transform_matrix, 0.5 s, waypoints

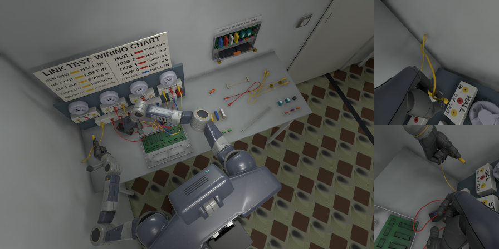R 596 64 217, -7 -16 -98, 41 89 -18, 13, tips 17 27 106, 18 67 107, 7 43 74, -10 40 66, -21 39 60. L 662 289 231, 98 -20 5, -15 -51 85, 0, tips 15 -35 125, 16 -53 126, 6 -44 67, -10 -42 60, -21 -40 54. Base. Camera 38 51 1474, 31 -18 -93, -57 -82 -3
right matrix: -0.908 0.413 -0.074 0.596 0.420 0.893 -0.160 0.064 0.000 -0.177 -0.984 0.217; gripper: 0.013; thumb: 0.017 0.027 0.106; index: 0.018 0.067 0.107; middle: 0.007 0.043 0.074; ring: -0.010 0.040 0.066; little: -0.021 0.039 0.060
left matrix: 0.148 -0.146 0.978 0.662 0.837 -0.508 -0.202 0.289 0.527 0.849 0.047 0.231; gripper: 0.000; thumb: 0.015 -0.035 0.125; index: 0.016 -0.053 0.126; middle: 0.006 -0.044 0.067; ring: -0.010 -0.042 0.060; little: -0.021 -0.040 0.054
base: 0.000 0.000 0.000

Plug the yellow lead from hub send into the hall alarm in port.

right matrix: -0.908 0.412 -0.074 0.596 0.419 0.894 -0.160 0.064 0.001 -0.176 -0.984 0.217; thumb: 0.017 0.026 0.106; little: -0.022 0.039 0.059
left matrix: 0.124 -0.179 0.976 0.724 0.701 -0.681 -0.214 0.346 0.703 0.710 0.041 0.222; thumb: 0.015 -0.042 0.123; index: 0.017 -0.045 0.124; middle: 0.006 -0.044 0.066; little: -0.021 -0.040 0.055
